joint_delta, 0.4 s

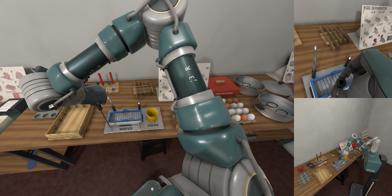R joints 126 16 -116 111 -90 96 -12, 504 -35 291, 34 7 -94, 24 -97 1, 5, tips 15 33 124, 16 61 126, 7 45 62, -11 43 56, -22 42 51. Torso joints 740. Base. Head -35 45. Camera 120 -49 624, 58 -40 -71, -57 -82 0

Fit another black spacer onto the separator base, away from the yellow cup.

R491497495502492495509495t502517494i503483494m500500500r500500500l500500500 B500500500
